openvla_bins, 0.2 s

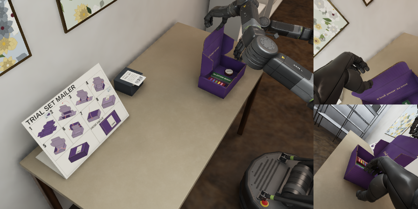R 482 -257 1644, -31 85 43, -61 17 -77, 60, tips 15 9 124, 21 84 126, 4 85 125, -13 84 122, -27 87 110. L 281 -383 1429, -16 57 80, 77 58 -26, 27, tips 15 -26 125, 21 -67 126, 4 -68 125, -13 -69 122, -28 -71 109. Base. Camera 1089, 0 -69 -73

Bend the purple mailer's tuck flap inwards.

128 128 128 128 128 128 119 128 128 128 128 128 128 128 128 128 128 128 128 128 128 128 128 138 135 126 126 126 42 128 126 128 128 131 128 128 130 128 128 130 128 128 130 128 128 128 128
